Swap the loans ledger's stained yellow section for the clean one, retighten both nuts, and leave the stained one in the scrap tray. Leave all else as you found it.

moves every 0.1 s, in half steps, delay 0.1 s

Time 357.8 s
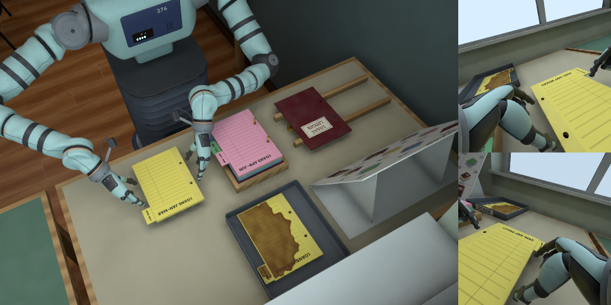C556 R424747383545587523546500411045t512500605i513579605m505537562e329689422 L462747404456587476451500587046t513501605i512420606m505463562e518725490

R510500507 L490500497t500499500m500501500
R512496507 L490498497m500500499
R510496507 L490496499
R508496508
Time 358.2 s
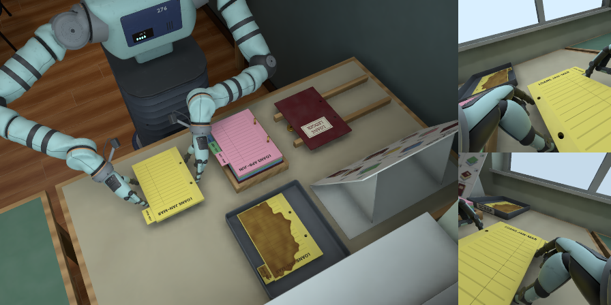C556 R426747384544587523545500411046t509499604i511579605m505537563e329690422 L461747403456587476451500587046t509501604i511420605m505464561e517725489

R508494508 L494494500
R508488506 L494488500
R506478506t505500500 L494478500e503488490
R504470508i503500501 L494470502
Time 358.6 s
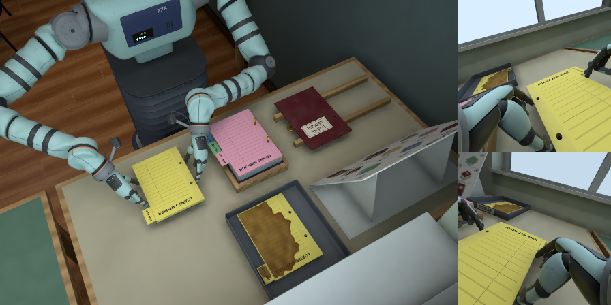C556 R426746384544587523545500411045t507500604i510579605m505537563e329689422 L460746402457587476451500587046t507501604i510419605m505463561e517724488

R506468508t506500500 L496468502
R506474508t507500501i504500501 L496474500
R506482506t508500500 L496480500
R506488506t508500500i504500500
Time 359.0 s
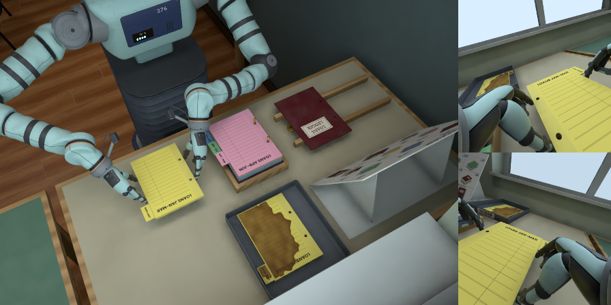C556 R426741384544587522545500411045t508501604i511580605m505537563e329686422 L460741402457587476451500587046t507500604i510419605m505463561e518722487

Rt509499500i504499500
Rt506501501i502499500m500500499 L494494502
Rt505501501i502498501
R508492508t504501501 L496492502
R515486511502500498500m500500499 L502484506500502500500
